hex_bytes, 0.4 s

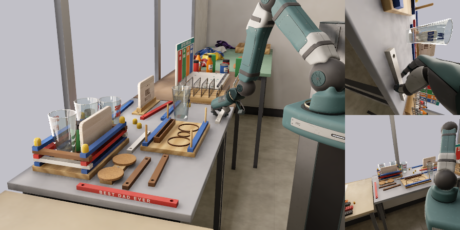R 227 499 1487, 18 77 62, -96 0 29, 13, tips 15 27 125, 15 66 126, 6 43 74. Base. Camera 1312, 0 32 95, 100 -1 0

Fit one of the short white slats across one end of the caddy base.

804803806800800800FFF80D8AB7CE8237507CF8018007D8800800800
